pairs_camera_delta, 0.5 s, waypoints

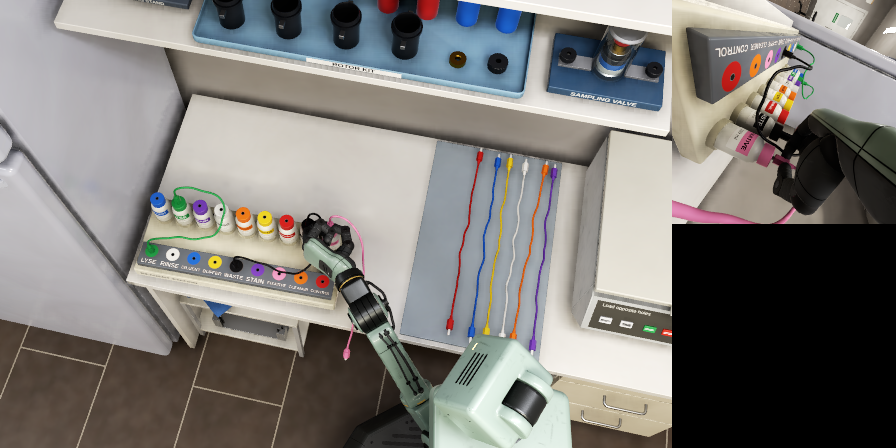R -11 -4 1778, 19 -78 60, -98 -19 6, 0, tips 21 44 128, 24 69 132, 8 54 75, -13 52 67. Base. Camera 2530, -2 -41 -91

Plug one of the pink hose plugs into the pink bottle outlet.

position x=+3 y=+7 z=+21 rotation rx=+0.0 ry=-2.0 rz=+0.7 thumb thumb_x=+5 thumb_y=+25 thumb_z=-15 index index_x=+6 index_y=-27 index_z=-20 middle middle_x=+0 middle_y=-1 middle_z=+1 ring ring_x=+0 ring_y=+0 ring_z=+0 | base forward=+0 left=+0 turn_left=+0.0
